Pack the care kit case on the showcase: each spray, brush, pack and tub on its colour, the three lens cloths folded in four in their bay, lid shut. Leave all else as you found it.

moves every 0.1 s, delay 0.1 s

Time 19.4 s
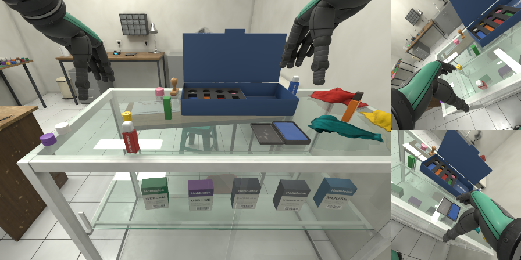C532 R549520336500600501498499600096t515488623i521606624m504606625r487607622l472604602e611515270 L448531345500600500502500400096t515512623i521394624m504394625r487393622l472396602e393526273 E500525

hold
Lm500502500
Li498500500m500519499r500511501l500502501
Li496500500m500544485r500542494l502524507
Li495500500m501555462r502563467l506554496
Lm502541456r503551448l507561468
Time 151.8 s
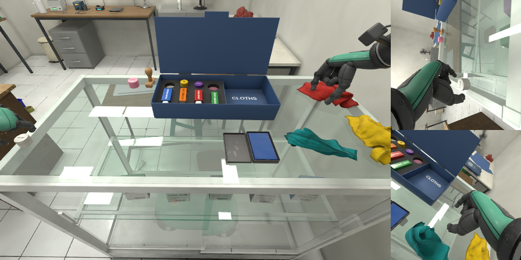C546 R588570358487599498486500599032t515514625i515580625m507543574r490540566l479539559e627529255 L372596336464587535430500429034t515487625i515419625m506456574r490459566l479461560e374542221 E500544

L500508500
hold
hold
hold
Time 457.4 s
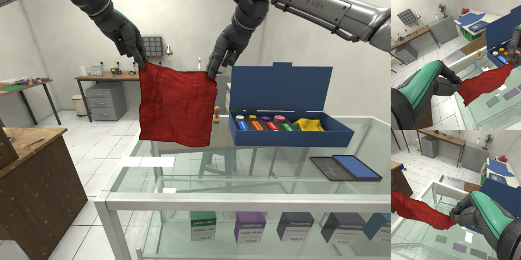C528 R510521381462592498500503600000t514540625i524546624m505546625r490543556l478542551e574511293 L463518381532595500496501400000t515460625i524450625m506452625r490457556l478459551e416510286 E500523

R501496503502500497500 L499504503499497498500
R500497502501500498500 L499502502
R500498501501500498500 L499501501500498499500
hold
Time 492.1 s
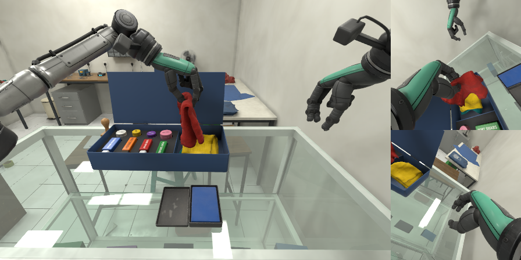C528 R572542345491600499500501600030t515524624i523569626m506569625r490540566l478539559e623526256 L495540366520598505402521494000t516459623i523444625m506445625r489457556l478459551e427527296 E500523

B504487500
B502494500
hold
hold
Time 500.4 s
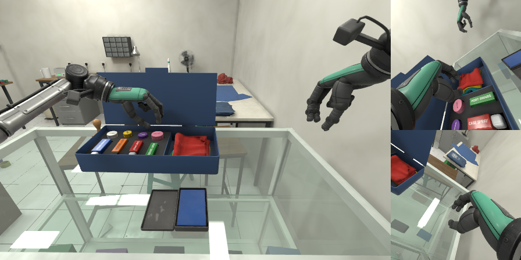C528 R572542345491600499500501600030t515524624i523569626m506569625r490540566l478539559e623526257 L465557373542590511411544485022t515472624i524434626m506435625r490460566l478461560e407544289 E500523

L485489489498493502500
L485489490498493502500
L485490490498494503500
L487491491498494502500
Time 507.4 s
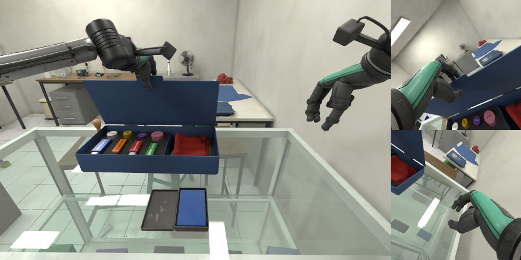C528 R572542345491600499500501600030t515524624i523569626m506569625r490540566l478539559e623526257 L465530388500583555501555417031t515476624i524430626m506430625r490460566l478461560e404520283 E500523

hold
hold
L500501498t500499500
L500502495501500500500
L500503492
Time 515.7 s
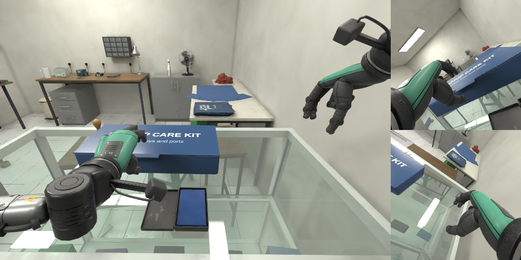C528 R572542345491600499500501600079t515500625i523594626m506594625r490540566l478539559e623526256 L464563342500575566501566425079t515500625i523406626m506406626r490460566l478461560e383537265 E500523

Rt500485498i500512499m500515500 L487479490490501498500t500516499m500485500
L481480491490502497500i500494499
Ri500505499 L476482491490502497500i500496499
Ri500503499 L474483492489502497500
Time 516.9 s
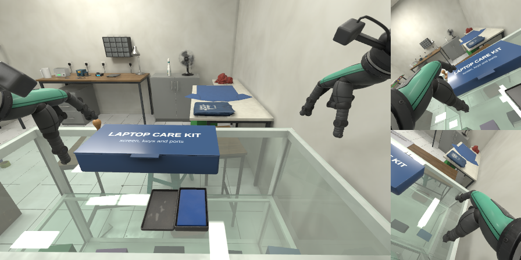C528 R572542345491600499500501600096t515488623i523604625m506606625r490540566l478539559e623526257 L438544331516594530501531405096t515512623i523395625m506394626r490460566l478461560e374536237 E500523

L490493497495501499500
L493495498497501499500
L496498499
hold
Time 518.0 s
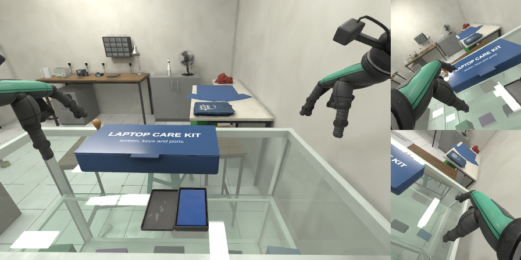C528 R572542345491600499500501600096t515488623i523604625m506606625r490540566l478539559e623526257 L435542330517595525500526403096t515512623i523395625m506394626r490460566l478461560e374536236 E500523

hold
hold
hold
hold
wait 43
done
